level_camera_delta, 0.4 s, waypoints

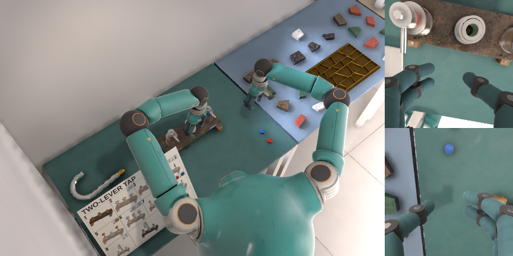R 286 1393 996, 0 100 1, -74 1 -67, 39, tips 0 -28 146, 12 27 147, -12 28 147. L 24 1381 847, -4 100 -2, 69 4 72, 38, tips 0 28 146, 12 -27 146, -12 -27 147. Base. Camera 1545, 1 85 53, 100 -1 0

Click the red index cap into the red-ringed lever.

R499500500t500501499i500500500m500500500 L612529493500500498499t500500500i500500501m500500500 B500500500
